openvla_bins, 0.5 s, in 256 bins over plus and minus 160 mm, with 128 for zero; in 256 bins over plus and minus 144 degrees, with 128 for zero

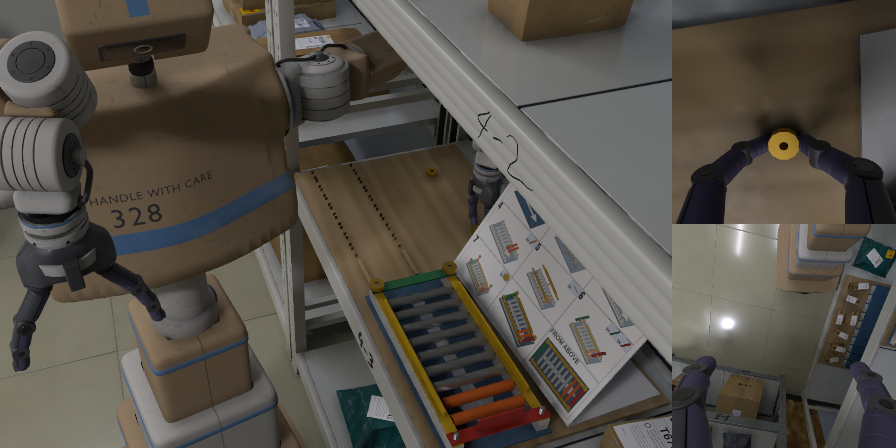R -267 120 784, -1 77 64, 88 -30 37, 126, tips 0 -74 146, 0 74 147. L 315 10 1590, 0 77 64, 23 62 -75, 23, tips 0 20 146, 0 -20 146. Base. Camera 1046, 0 -77 -64

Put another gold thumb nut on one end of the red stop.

128 128 128 128 128 128 255 128 128 128 128 128 128 117 93 98 128 127 127 17 128 128 128 128 128 128 128 128 128
